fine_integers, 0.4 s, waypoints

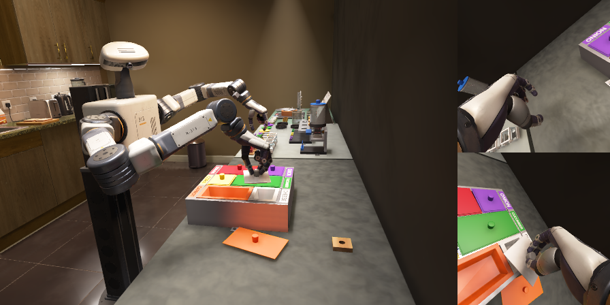R 598 -181 970, 0 0 -100, 86 51 0, 11, tips 16 32 124, 24 58 125, 6 60 125, -10 43 56, -22 42 51. L 521 359 993, 0 0 -100, -100 1 0, 29, tips 11 -14 124, 21 -72 125, 6 -44 74, -9 -40 66, -22 -39 60. Base. Camera 760 -1043 1282, -26 92 -27, 96 26 -6
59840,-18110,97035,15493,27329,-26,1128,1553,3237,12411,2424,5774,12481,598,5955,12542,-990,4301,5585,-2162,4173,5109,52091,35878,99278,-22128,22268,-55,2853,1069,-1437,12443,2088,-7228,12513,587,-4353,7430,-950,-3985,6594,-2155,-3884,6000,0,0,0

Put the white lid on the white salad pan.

61620,-15391,92832,18968,25071,-59,0,1553,4337,12111,2224,5274,12381,581,5380,12322,-1004,4331,5565,-2095,4119,5152,52069,35876,99265,-22130,22275,-71,2881,1061,-1453,12431,2056,-7290,12469,585,-4353,7439,-949,-3981,6592,-2141,-3885,6010,2,6,1
